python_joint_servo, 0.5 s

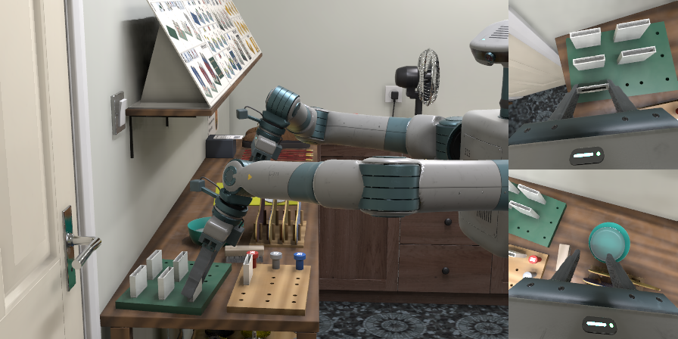R joints 88 50 -69 116 73 -101 70, 633 -283 948, 42 -7 -91, -16 -99 0, 64. L joints 98 22 -101 81 82 -63 41, 788 61 853, 40 -16 -90, -38 -93 0, 68. Torso joints 561. Base. Camera 931 1587 1446, -17 -96 -22, -98 18 -1
right.servo_j([1.528, 0.867, -1.198, 2.028, 1.267, -1.760, 1.227])
right.gripper.move(0.064)
left.servo_j([1.706, 0.380, -1.770, 1.411, 1.429, -1.096, 0.709])
left.gripper.move(0.068)
torso.move(0.561)
base.move(0.000, 0.000, 0.000)

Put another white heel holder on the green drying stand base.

right.servo_j([1.530, 0.869, -1.196, 2.034, 1.269, -1.763, 1.231])
left.servo_j([1.710, 0.379, -1.767, 1.416, 1.429, -1.108, 0.716])
left.gripper.move(0.058)
